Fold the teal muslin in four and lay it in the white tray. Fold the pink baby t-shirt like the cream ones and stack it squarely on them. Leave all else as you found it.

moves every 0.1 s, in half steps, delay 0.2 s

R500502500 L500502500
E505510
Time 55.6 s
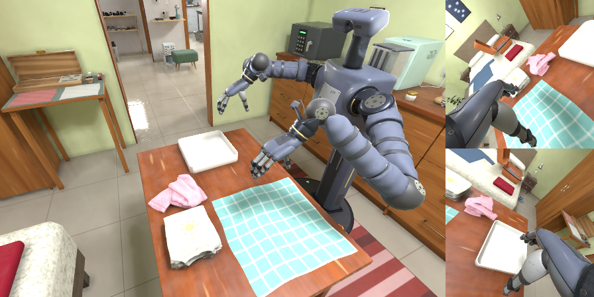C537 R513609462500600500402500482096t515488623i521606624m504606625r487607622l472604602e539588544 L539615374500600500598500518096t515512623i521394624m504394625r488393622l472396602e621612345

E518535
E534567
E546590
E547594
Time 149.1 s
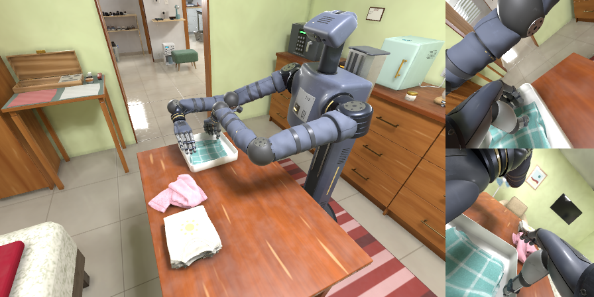C537 R464649445517590460535457417096t515488623i521606624m504606625r487607622l472603603e512624521 L492654483500600501538501408029t515475624i521431625m504431626r488431621l472429609e533610388

R500504500
R500508500
R500512498
R500514498
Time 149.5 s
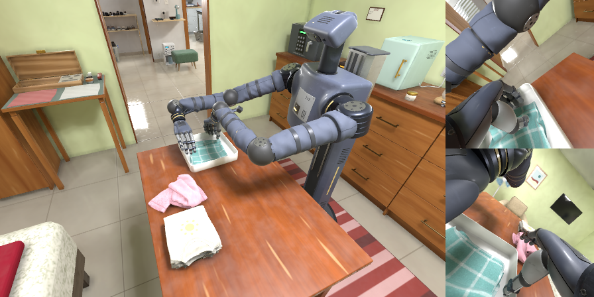C537 R464649445516590460535457417096t515488623i521606624m504606625r487607622l472603603e511622523 L492654483500600501538501408029t515475624i521431625m504431626r488431621l472429609e533610388

R500514498
R502516498
R503516496
R503516496
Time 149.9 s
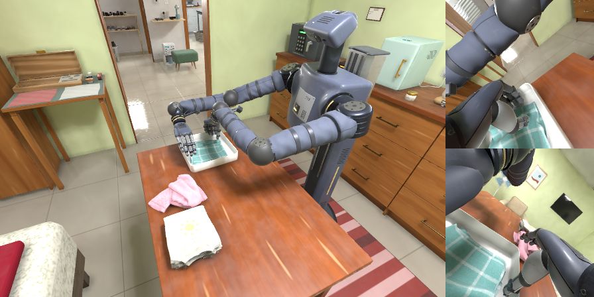C537 R464652445517590460534457417096t515488623i521606624m504606625r487607622l472603603e511623522 L492654483500600501538501408029t515475624i521431625m504431626r488431621l472429609e533610388

R503516495
R503516495
R503518495
R503518496
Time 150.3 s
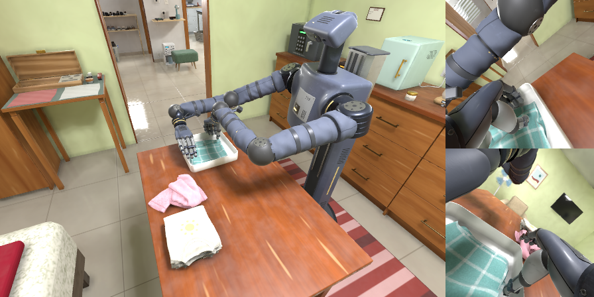C537 R465655444517590460535457417096t515488623i521606624m504606625r487607622l472603603e512625521 L492654483500600501538501408029t515475624i521431625m504431626r488431621l472429609e533610388

R505516495
R506512493
R506506491
R506504489
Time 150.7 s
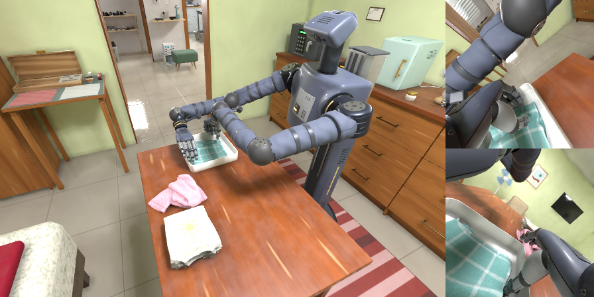C537 R466658443517590460534457417096t515488623i521606624m504606625r487607622l472603603e513626521 L492654483500600501538501408029t515475624i521431625m504431626r488431621l472429609e533610388

R507502485
R507502485
R507502485
R507502485
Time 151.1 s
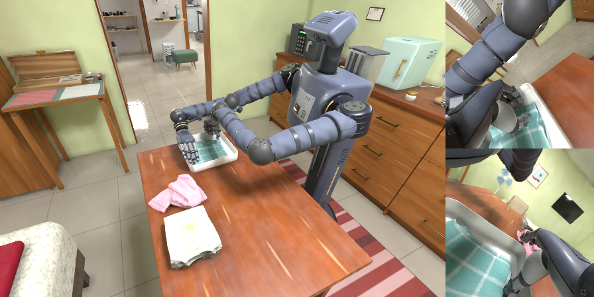C537 R467658440517590460535457417096t515487623i521606624m504606625r487607622l472603603e513627520 L492654483500600501538501408029t515475624i521431625m504431626r488431621l472429609e533610388

R505502485
R505502485
R505502487
R504502489
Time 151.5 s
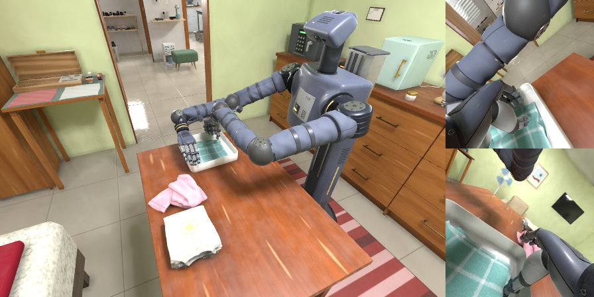C537 R468658437517590460535457417096t515487623i521606624m504606625r487607622l472603603e513628518 L492654483500600501538501408029t515475624i521431625m504431626r488431621l472429609e533610388

R502502490
R501502494
hold
hold
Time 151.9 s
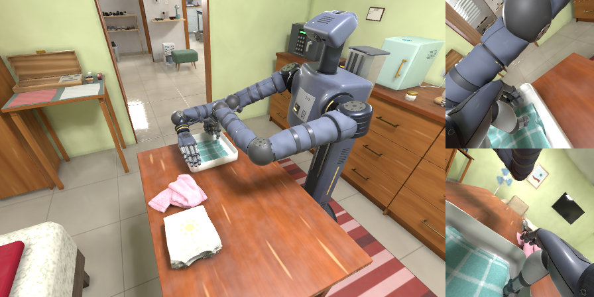C537 R469658435517590460535457417096t515487623i521606624m504606625r487607622l472603603e513628517 L492654483500600501538501408029t515475624i521431625m504431626r488431621l472429609e533610388

R500502500
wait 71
L500506500
L500510500
L500516498
L500522498
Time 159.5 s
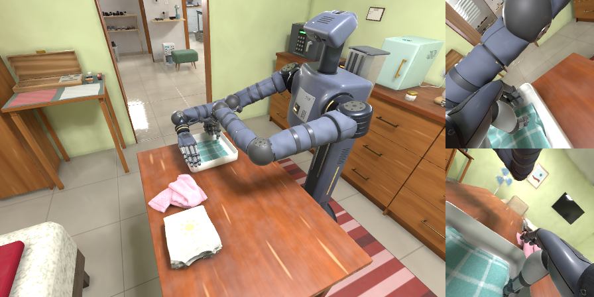C537 R469658435516590460535457417096t515487623i521606624m504606625r487607622l472603603e513628517 L492654483500600501538501408029t515475624i521431625m504431626r488431621l472429609e533611388

L501526496
L501526496
L501524496
L500520498
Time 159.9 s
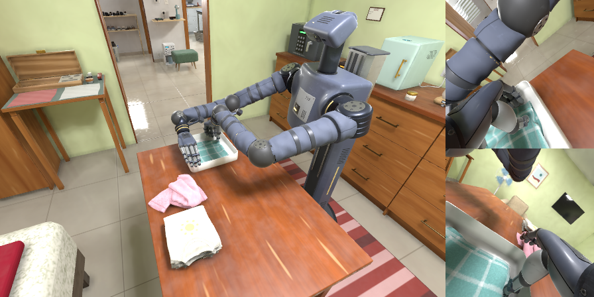C537 R469658435516590460535457417096t515487623i521606624m504606625r487607622l472603603e513628517 L492659483500600501538501408029t515475624i521431625m504431626r488431621l472429609e534613387

L500516500
L500510500
L500506500498500500500
hold
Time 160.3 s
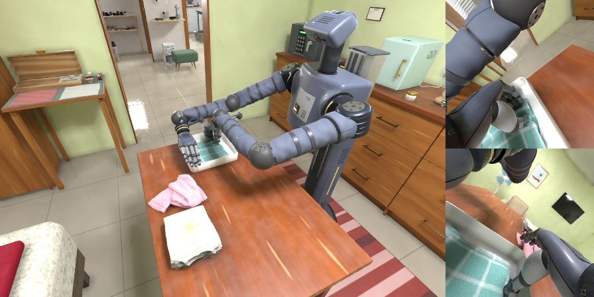C537 R469658435516590460535457417096t515487623i521606624m504606625r487607622l472603603e513628517 L492662482500600501538501408029t515475624i521431625m504431626r488431621l472429609e534615387

hold
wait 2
L500504500
hold
hold
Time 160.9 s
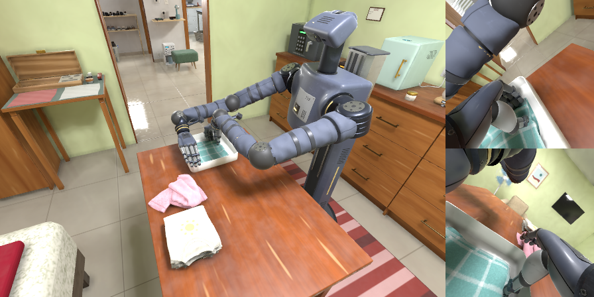C537 R469658435516590460535457417096t515487623i521606624m504606625r487607622l472603603e513628517 L492663482500600500538500408029t515475624i521431625m504431626r488431621l472429609e534615388

L500504500
L500506500
hold
hold
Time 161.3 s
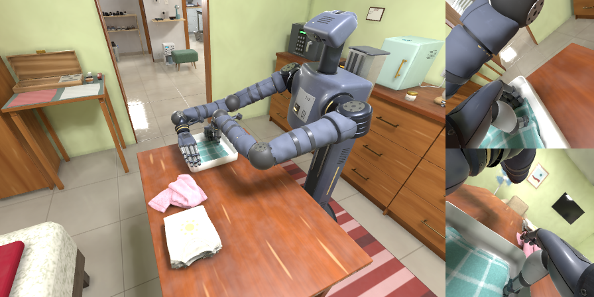C537 R469658435516590460535457417096t515487623i521606624m504606625r487607622l472603603e513628517 L492663482500600500538500408029t515475624i521431625m504431626r488431621l472429609e534615388

L502504500
hold
hold
Lm500501500
L500504500
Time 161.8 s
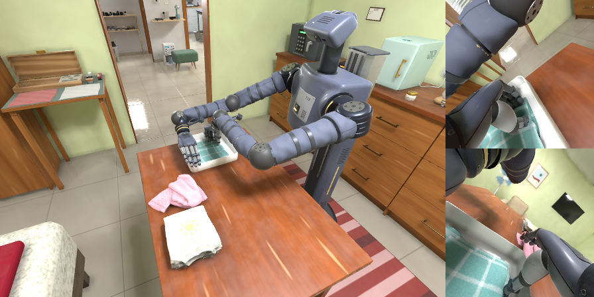C537 R469658435516590460535457417096t515487623i521606624m504606625r487607622l472603603e513628517 L492664482500600500538500408028t515475624i521431625m504432626r488431621l472429609e534615388

R500502498
R501502494 L500506500
R504502493
R506502491
R508502489
R509502487498500498500 L500506498
